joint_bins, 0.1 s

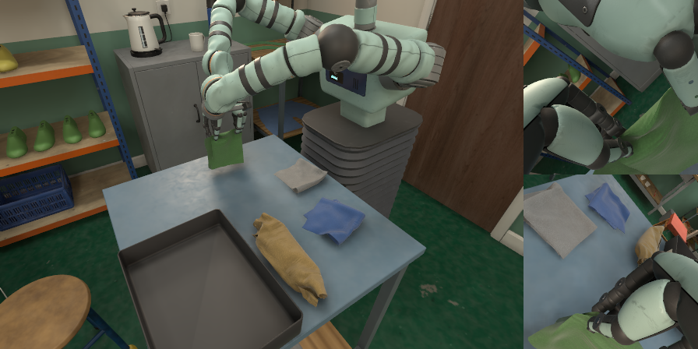R joints 122 51 -119 99 -39 38 111, 491 -53 133, 1 -5 -100, -1 100 -5, 0, tips 13 27 105, 17 40 105, 2 41 105. L joints 118 25 -121 63 -16 49 93, 571 -64 132, -1 -6 -100, 0 100 -6, 0, tips 13 -29 105, 18 -40 105, 2 -40 105. Torso joints 202. Base. Camera 854 686 576, -41 -68 -60, -85 52 -1

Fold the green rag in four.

128 128 128 128 128 128 128 0 128 128 128 128 128 128 128 128 128 128 128 128 128 128 128 128 0 128 128 128 128 128 128 128 128 128 128 128 128 128
